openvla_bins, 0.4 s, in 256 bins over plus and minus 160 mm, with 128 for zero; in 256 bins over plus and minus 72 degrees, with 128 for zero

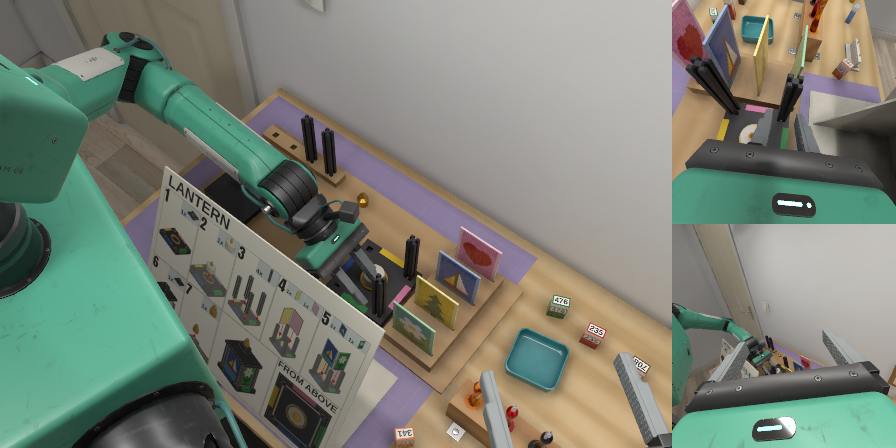R 193 135 572, -11 -79 60, 99 -13 1, 110. L 51 104 1060, 60 75 29, -64 66 -39, 32. Camera 1035, -5 -54 -84

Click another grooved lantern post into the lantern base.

127 128 128 128 128 128 255 84 76 146 128 128 129 75
